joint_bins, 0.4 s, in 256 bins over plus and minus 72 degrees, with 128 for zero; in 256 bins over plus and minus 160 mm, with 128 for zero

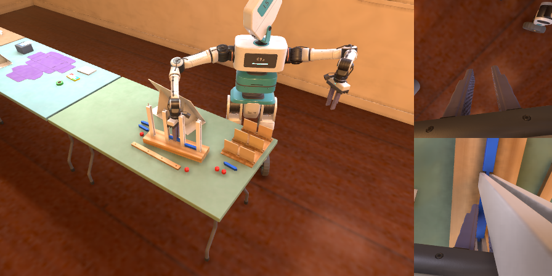R joints 70 71 -90 78 85 -67 121, 467 -516 82, 8 -3 -100, 93 -37 8, 17. L joints 129 67 -114 97 106 -101 141, 430 400 363, 0 0 -100, -92 -39 0, 32. Torso joints 397. Base. Camera 1855 -226 1334, -75 -5 -66, -7 100 1

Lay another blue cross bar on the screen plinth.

129 125 120 124 130 134 127 0 128 128 128 128 128 128 128 63 127 128 128 128
